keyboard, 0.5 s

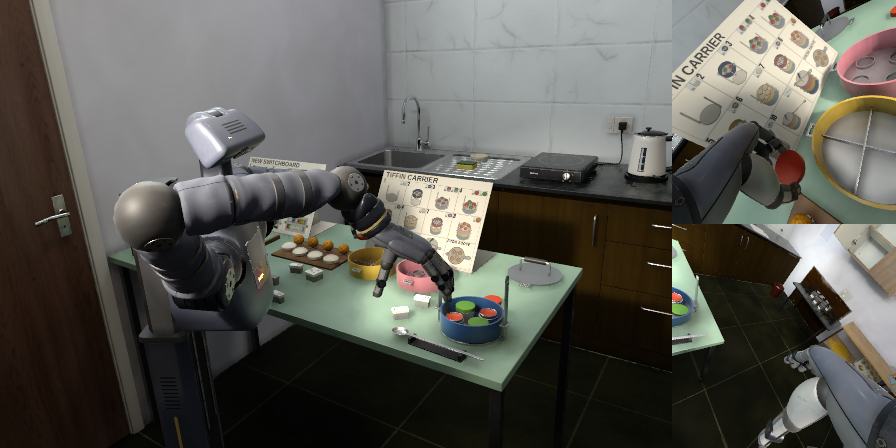R 103 440 871, 0 100 0, 100 0 -9, 96, tips 15 -12 123, 21 106 124, 4 106 125, -13 107 122, -28 104 102. L 54 675 1790, 0 100 0, -97 0 -25, 30, tips 15 -16 124, 16 -75 125, 6 -45 63, -10 -42 56, -22 -42 51. Base. Camera 764, -2 33 94, 100 7 0

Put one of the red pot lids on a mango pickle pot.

L> d60 r4 s104 e20 x15
